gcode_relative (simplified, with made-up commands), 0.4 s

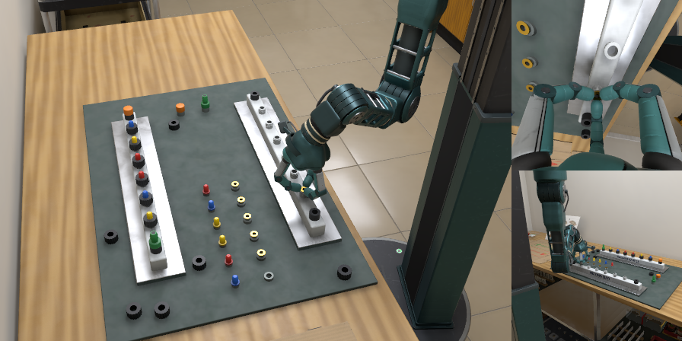R 334 210 929, 0 0 -100, -100 0 0, 11, tips 0 -13 136, 12 7 136, -12 7 136. Base. Camera 468 1140 1804, -2 -75 -66, -100 3 0

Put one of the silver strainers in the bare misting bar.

G91 G1 X0.3 Y0.6 Z5.0 A0.0 B0.1 C-0.4 S17.3
M100 (thumb) 0.0 -5.3 0.2
M100 (index) 5.3 3.2 1.5
M100 (middle) -5.4 3.2 1.6
